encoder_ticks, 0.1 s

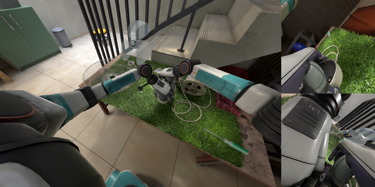R joints 89 5 -93 61 -93 39 152, 653 162 97, 17 1 -98, 20 98 5, 4, tips 18 31 104, 18 64 105, 6 36 87, -8 32 78, -18 32 70. L joints 41 37 -32 97 80 -67 -62, 552 116 67, 18 -15 -97, -6 98 -16, 80, tips 14 -1 122, 21 -95 121, 3 -98 123, -13 -104 119, -28 -93 102. Torso joints 185. Camera 175 42 544, 53 35 -77, 55 -84 0
3057,2101,990,2745,995,2492,3778,4,18,31,104,18,64,105,6,36,87,-8,32,78,-18,32,70,2515,2474,1678,3156,2959,1281,1337,80,14,-1,122,21,-95,121,3,-98,123,-13,-104,119,-28,-93,102,185

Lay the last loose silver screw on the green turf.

3064,2111,965,2776,930,2462,3902,5,18,31,104,18,64,105,6,36,87,-8,31,77,-18,33,70,2514,2474,1679,3156,2960,1283,1337,66,14,-22,121,21,-90,122,3,-92,123,-12,-95,121,-28,-94,103,185
